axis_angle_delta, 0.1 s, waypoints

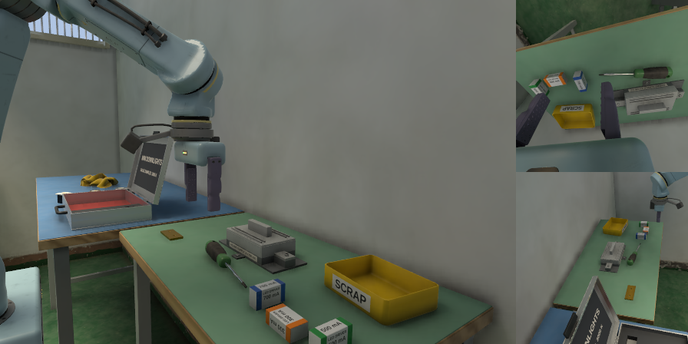R 402 -233 178, 0 0 -100, 0 100 0, 72. Base. Camera 192 -733 278, 56 82 -12, 83 -56 1

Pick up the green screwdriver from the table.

position: 1.3 1.3 -0.6; rotation: -0.06 -0.12 -0.99 7.6; gripper: 6.1
base: 0.0 0.0 0.0
